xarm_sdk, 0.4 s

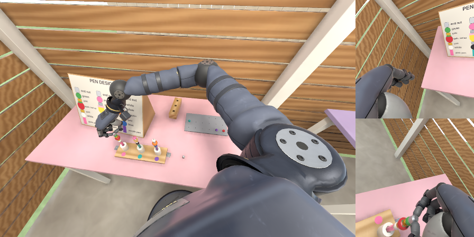R 501 40 157, 0 0 -100, 9 100 0, 1, tips 16 35 105, 19 58 107, 7 44 71, -10 40 63, -21 39 57. L 445 354 442, 0 0 -100, -100 0 0, 96, tips 15 12 123, 21 -106 124, 4 -106 125, -13 -107 122, -28 -104 102. Base. Head -34 52. Camera 113 -42 622, 51 -35 -79, -56 -83 0
right.set_servo_cartesian([501.2, 40.1, 157.3, 180.0, -0.1, 175.0])
right.set_gripper_position(8)
right.move_thumb(15.6, 34.7, 105.5)
right.move_index(18.7, 57.6, 107.5)
right.move_middle(6.5, 43.7, 71.3)
right.move_ring(-9.6, 40.2, 63.2)
right.move_little(-20.9, 39.2, 56.9)
left.set_servo_cartesian([445.3, 354.4, 441.6, 179.9, -0.1, -90.0])
left.set_gripper_position(850)
left.move_thumb(15.1, 12.0, 123.1)
left.move_index(21.1, -105.7, 124.2)
left.move_middle(4.0, -106.2, 125.3)
left.move_ring(-12.5, -106.9, 121.5)
left.move_little(-28.1, -104.4, 102.2)
base.move(0.0, 0.0, 0.0)
head.move(-34.1, 51.8)

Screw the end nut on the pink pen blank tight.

right.set_servo_cartesian([501.1, 38.1, 158.1, 180.0, 0.1, 162.1])
right.set_gripper_position(0)
right.move_thumb(21.4, 58.8, 89.6)
right.move_index(23.7, 34.6, 90.6)
right.move_middle(6.6, 43.8, 66.2)
right.move_ring(-9.5, 40.2, 58.4)
right.move_little(-20.6, 39.7, 53.3)
left.set_servo_cartesian([444.9, 354.2, 441.8, 179.9, -0.1, -90.0])
base.move(-0.1, 0.0, 0.0)
